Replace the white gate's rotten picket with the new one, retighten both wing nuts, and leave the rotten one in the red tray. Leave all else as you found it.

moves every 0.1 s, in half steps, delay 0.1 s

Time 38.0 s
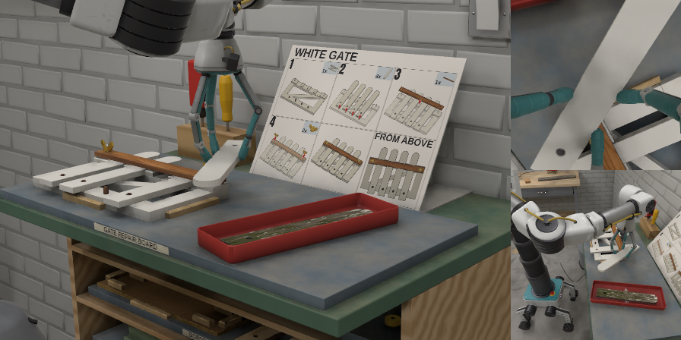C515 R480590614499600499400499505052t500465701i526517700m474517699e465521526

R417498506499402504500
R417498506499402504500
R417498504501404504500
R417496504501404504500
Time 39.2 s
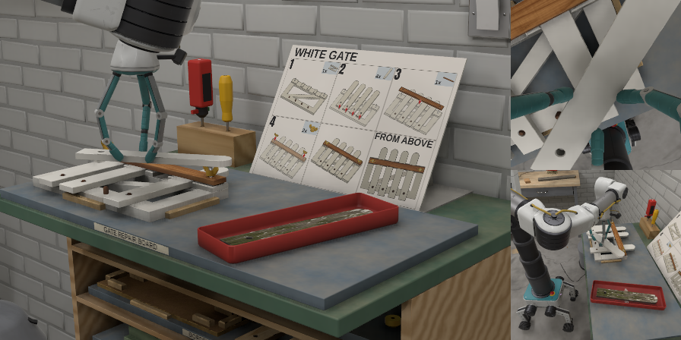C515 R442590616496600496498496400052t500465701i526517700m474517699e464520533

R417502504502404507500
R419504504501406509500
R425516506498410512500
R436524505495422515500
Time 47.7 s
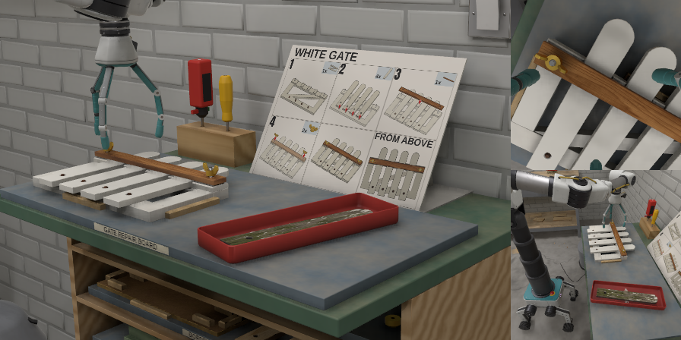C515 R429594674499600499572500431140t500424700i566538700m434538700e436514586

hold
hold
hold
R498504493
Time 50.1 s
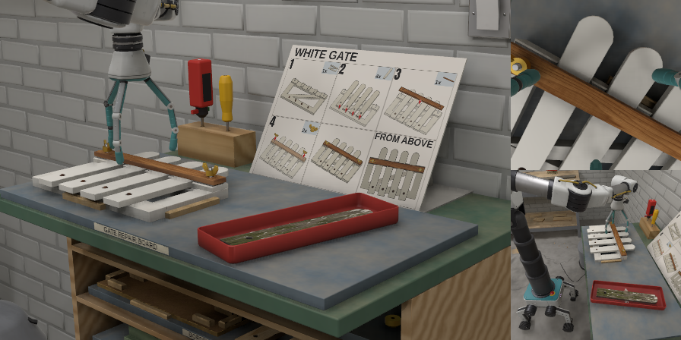C515 R435601669500600500571500430138t500427700i566538700m434538700e442518580

R452498521t500499500
R465498538t500496500
R482498545t500494499
R500498548t500492499
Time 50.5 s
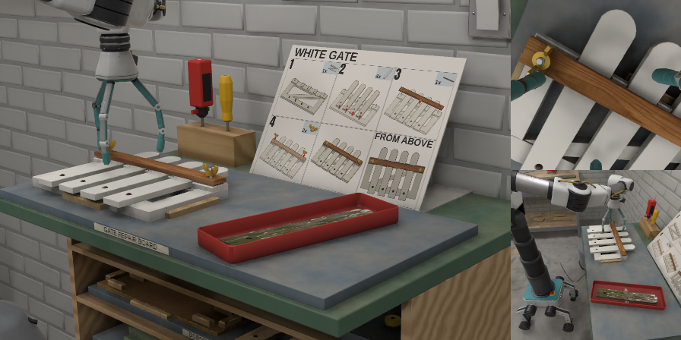C515 R429601671500600500572500430135t500431701i566538700m434538700e437517584

R518498543t500491498
R532498533
R543498517t500494499
R544498499
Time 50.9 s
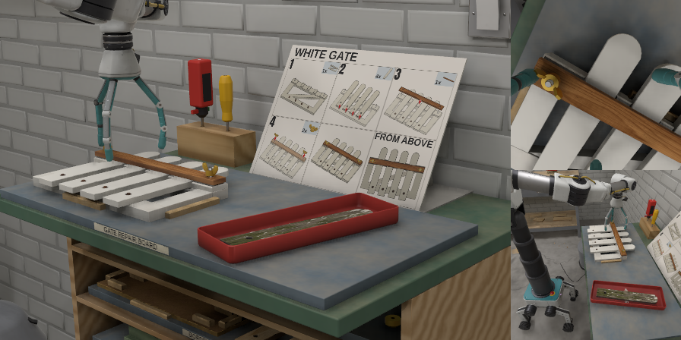C515 R432601678499600499572500431142t500421699i566538700m434538700e432515590

R541498481t500501500
R531498466
R516498455t500505501
R498498451t500507502e541520454
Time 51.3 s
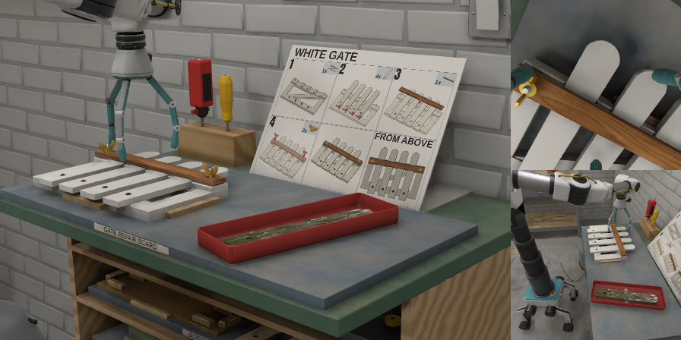C515 R438601675499600500572500431144t500417698i566538700m434538700e437515586

R481498452t500508502
R466500462t500508502
R456500474t500507501
R450500493t500504500
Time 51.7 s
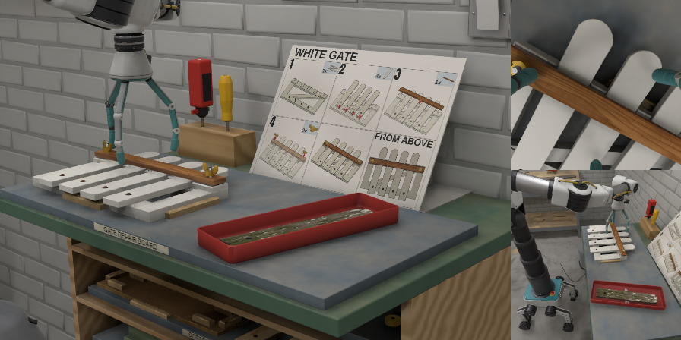C515 R436601669500600500571500430139t500424700i566538700m434538700e442518579

R448498511
R458498529t500498500
R471498539t500496499
R488500540t500493499
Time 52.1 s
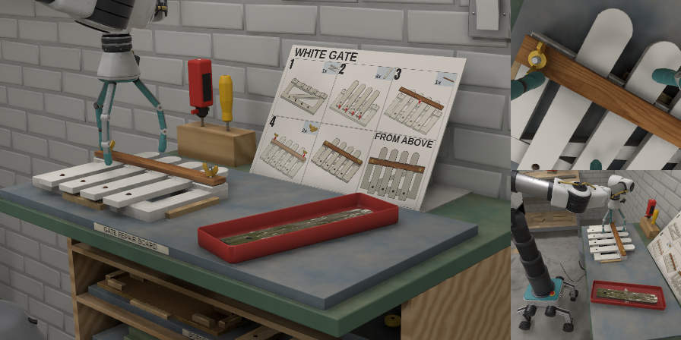C515 R430601670500600500572500430135t500431701i566538700m434538700e438518583

R498500535t500491499
R501498523t500491499
Rt500493499
hold
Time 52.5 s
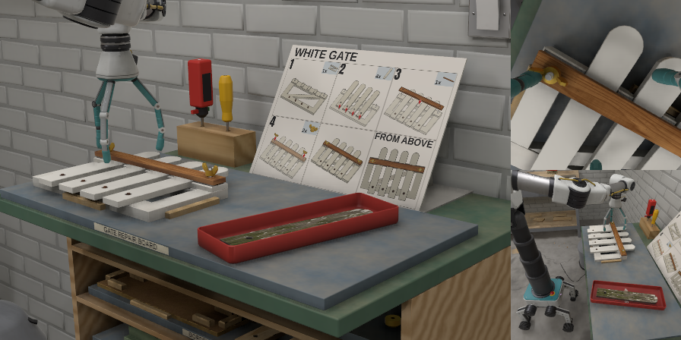C515 R429602675499600499572500431140t500424700i566538700m434538700e434517587

Rt500496499
hold
Rt500498499
R499498504
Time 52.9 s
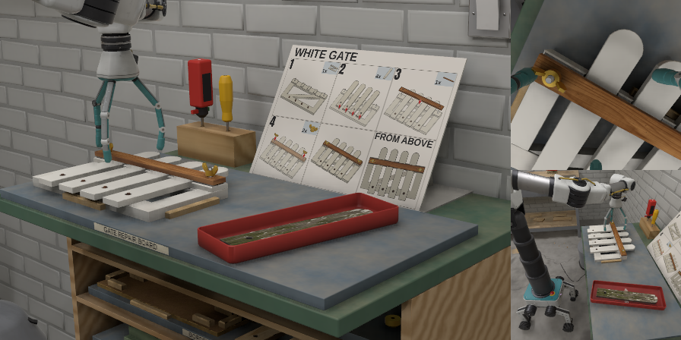C515 R429602675499600500572500431142t500421699i566538700m434538700e434517587

R504498507t500500499
R509498513t500501500
R520496517
R529496515
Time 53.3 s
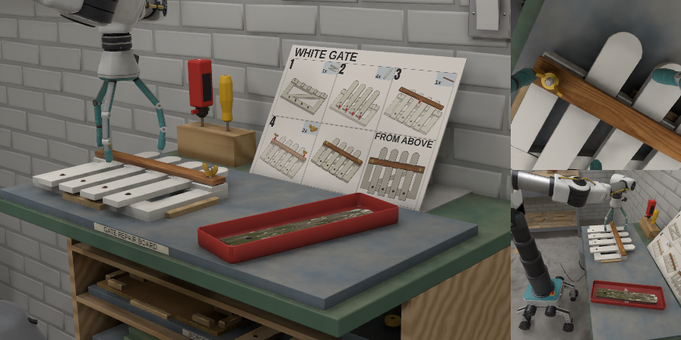C515 R430602677499600500572500431141t500422699i566538700m434538700e433516588

R536498505t500501501
R538500491
R533500475t500503501
R523500465t500504501
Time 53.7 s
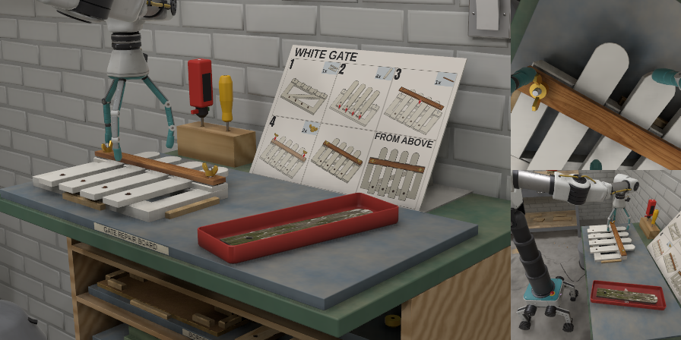C515 R436601677499600500572500431143t500420699i566538700m434538700e434515588

R510500461t500505501
R500500465t500506501
R494500471t500507502
R491500476t500508502
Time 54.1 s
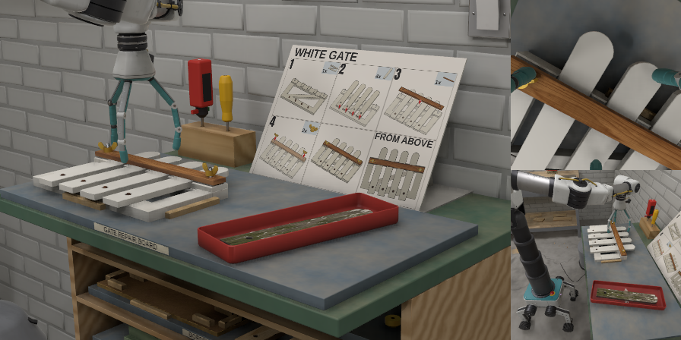C515 R438601673500600500572501430142t500420699i566538700m434538700e439517583

Rt500507501
R491498489
R492498493
Rt500501500
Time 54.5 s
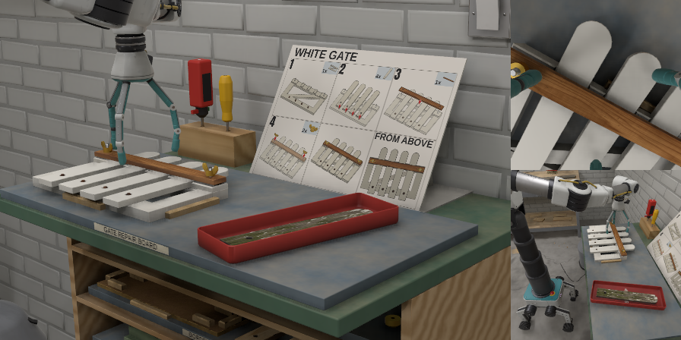C515 R437602670500600500572500430138t500427700i566538700m434538700e440517581

hold
Rt500499500
hold
Rt500498499
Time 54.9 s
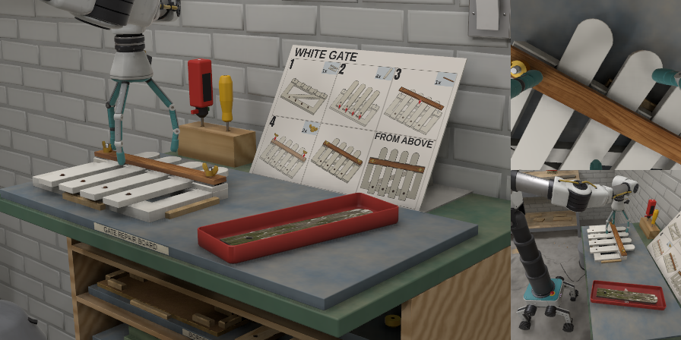C515 R437602670500600500572500430138t500426700i566538700m434538700e440517581

R496498499t500498499
R499496502t500498499
R502490507t500498500
R504474507t500498500
R508460502t500498500
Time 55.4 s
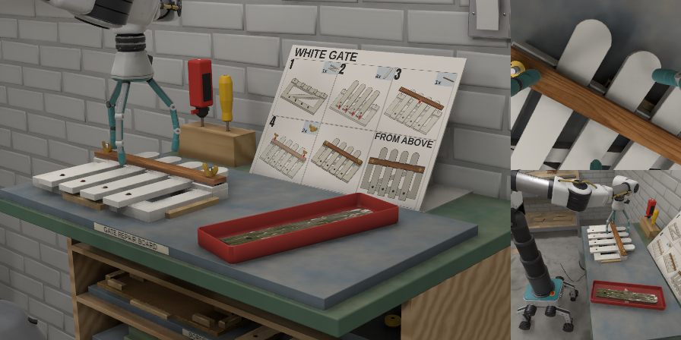C515 R438601671499600500572500430140t500424699i566538700m434538700e440517582

R522456482
R538460457
R561470431
R579480413
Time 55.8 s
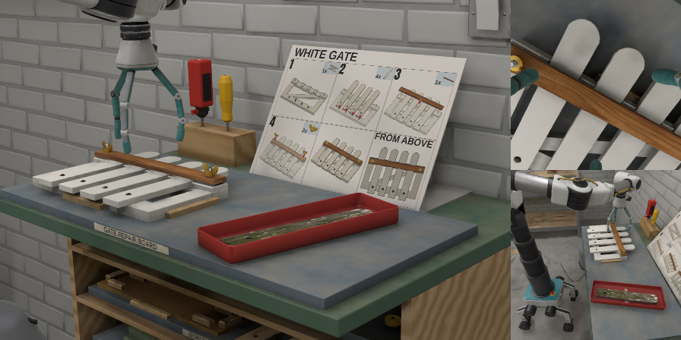C515 R443594666500600500572500431140t500423699i566538700m434538700e446514576

R592490399
R601494391e564508394
R602496385
R605498384
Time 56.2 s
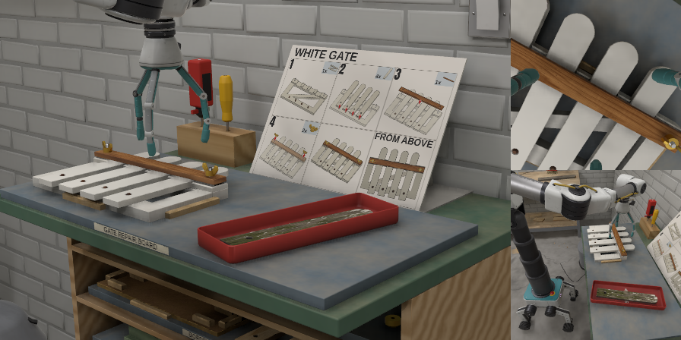C515 R459593650500600500572501431140t500423699i566538700m434538700e457515560

R602498385
R599498390
R589498400
R580500411
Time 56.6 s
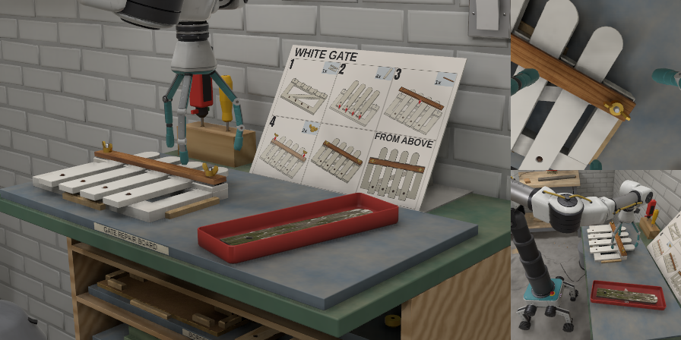C515 R475593632500600500572501431140t500423699i566538700m434538700e464514543

R567504424
R554508439
R535506461
R517504478
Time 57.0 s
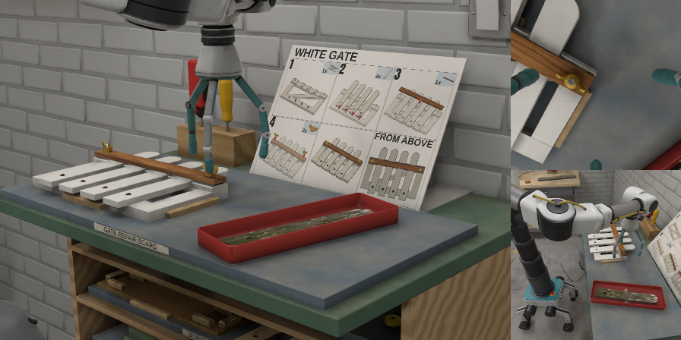C515 R485595621499600500572500431140t500423699i566538700m434538700e466514534

hold
hold
hold
R498502493
R498508485
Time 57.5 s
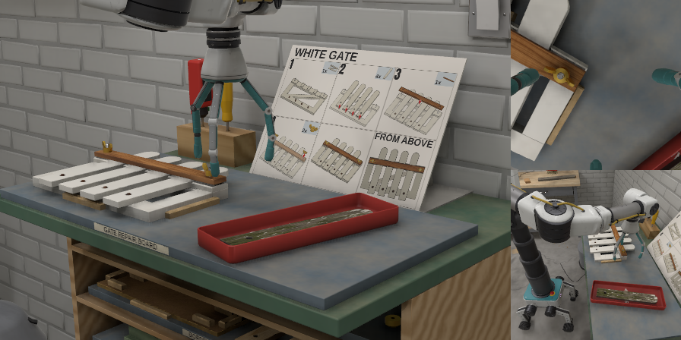C515 R486595620499600500572500431140t500423699i566538700m434538700e466514533

R498520485
R499528489
R499528498
R501522504
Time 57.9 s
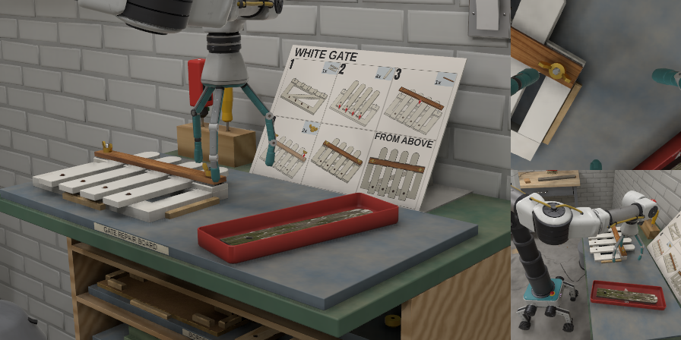C515 R486598618500600500572500431140t500423699i566538700m434538700e466516532

R503512511
R505504516
R514500521
R526498525
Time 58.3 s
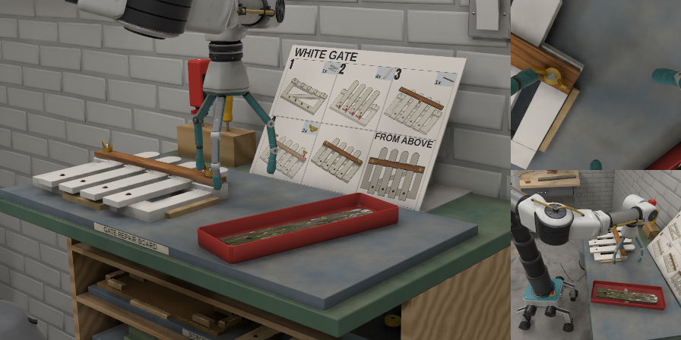C515 R487601619499600500572500431140t500423699i566538700m434538700e465516534

R536498519t500501500
R542498507t500501500
R541498488
R534498471
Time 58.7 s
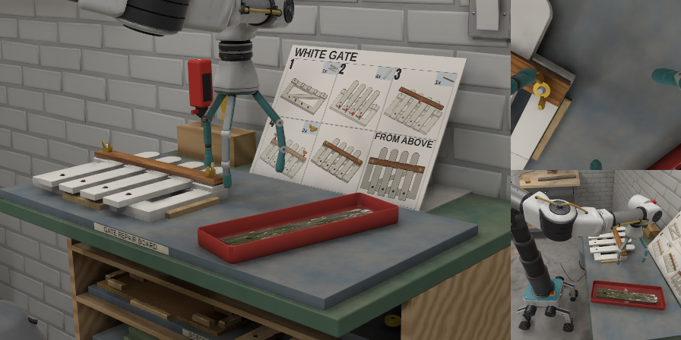C515 R492601622499600500572500431141t500421699i566538700m434538700e465516538

R519498460t500504501
R504498453
R487498454t500506502
R473498458
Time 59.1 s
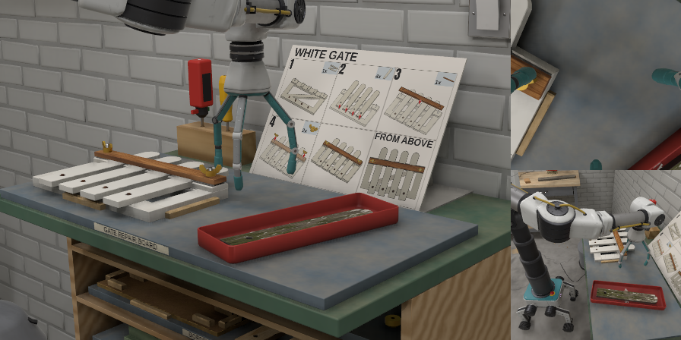C515 R495601617500600500572500431142t500421699i566538700m434538700e466515532

R459500471t500505501
R450500487t500503500
R448498507
R455498524t500498499
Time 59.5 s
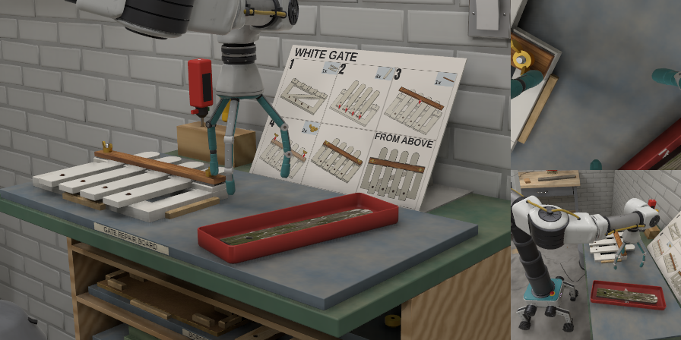C515 R490601612500600500572500430136t500429701i566538700m434538700e467516527

R469498541t500496499
R485498548t500494499
R504496549t500492499
R519496541t500491499
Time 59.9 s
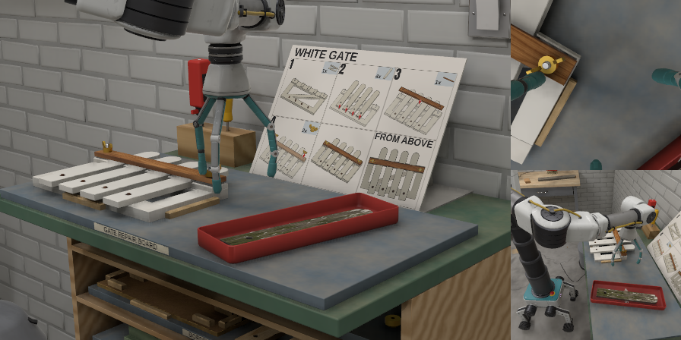C515 R486601617499600500572500431137t500429700i566538700m434538700e466516533

R532496531t500493499
R541496517t500494499
R544496499t500498499
R541498481
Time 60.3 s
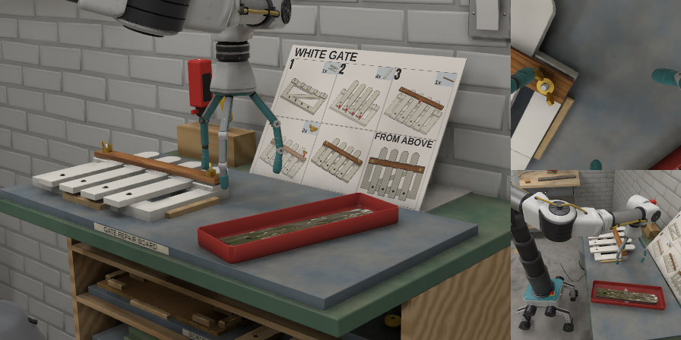C515 R491601622499600500573500431143t500419699i566538700m434538700e465516538

R530498465t500503500
R514498454t500506501
R496498451t500508502
R481498454t500509502
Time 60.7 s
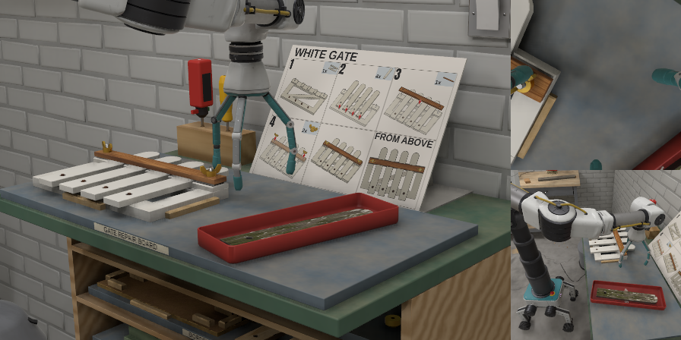C515 R496601618500600500572500431144t500417698i566538700m434538700e466515533

R466498462t500509502
R453500475
R449500495
R450498514
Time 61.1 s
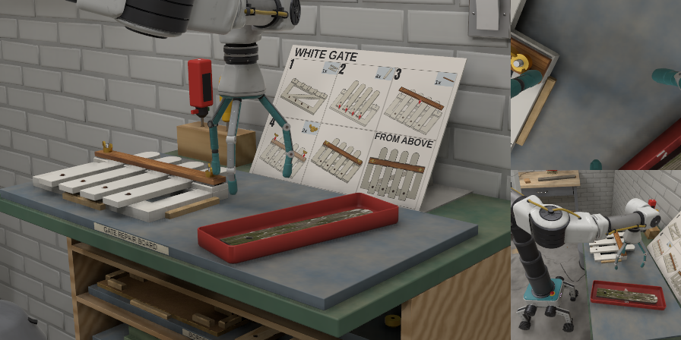C515 R493601613500600500571500430137t500427700i566538700m434538700e467516528

R463498533t500497500
R476498543t500495499
R491498541t500493499
R501498536t500492499
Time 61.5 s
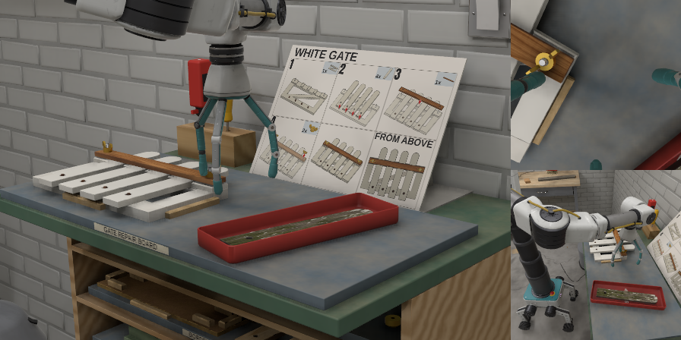C515 R486602616499600500572500431136t500430701i566538700m434538700e466516531

R503496524t500493499
Rt500494499
Rt500495498
hold
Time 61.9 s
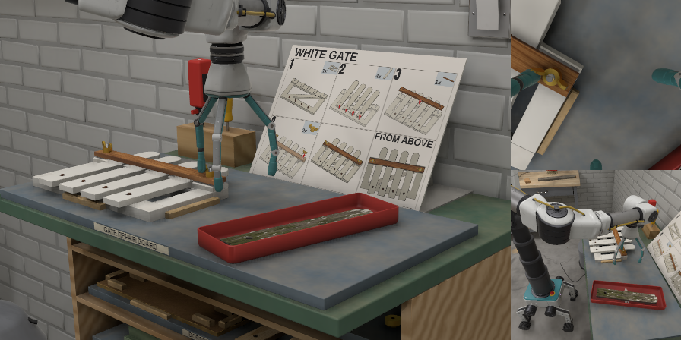C515 R487602620499600500572500431140t500423700i566538700m434538700e465516534

Rt500497499
hold
R501496502t500498500
R506496508t500499500
